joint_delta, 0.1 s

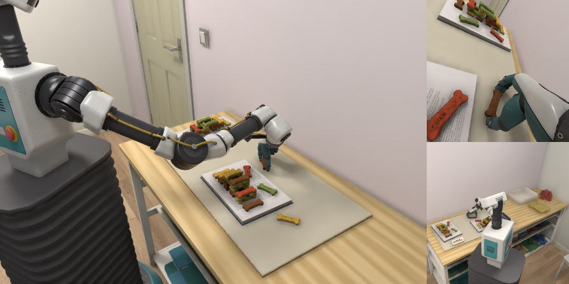R joints 32 50 59 73 -77 -59, 486 -557 23, 0 0 -100, 83 55 0, 65, tips 15 8 124, 24 87 125, 6 88 125, -10 40 58, -21 40 53. Torso joints 320. Base. Camera -509 -897 734, 75 42 -51, 47 -88 -5

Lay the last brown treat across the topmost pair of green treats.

R496504510503497512485t500513500i499491500m500496500r499501499l500500499 B500500500
